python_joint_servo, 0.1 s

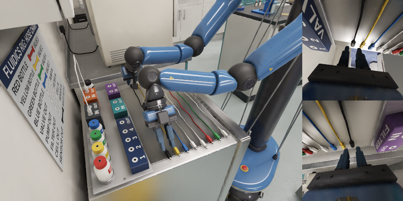R joints -12 43 62 -36 -109 91, 658 -216 44, 0 -57 -82, 100 1 0, 23. L joints -12 43 62 -36 -109 91, 657 220 45, 0 57 -82, -100 0 0, 23. Torso joints 610. Base. Camera 803 557 517, -23 -75 -62, -94 35 -7
right.servo_j([-0.217, 0.751, 1.074, -0.630, -1.898, 1.595])
right.gripper.move(0.023)
left.servo_j([-0.210, 0.748, 1.081, -0.635, -1.901, 1.591])
left.gripper.move(0.023)
torso.move(0.610)
base.move(0.000, 0.000, 0.000)

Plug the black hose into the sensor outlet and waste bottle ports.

right.servo_j([-0.217, 0.749, 1.070, -0.628, -1.894, 1.599])
left.servo_j([-0.211, 0.746, 1.079, -0.633, -1.898, 1.595])
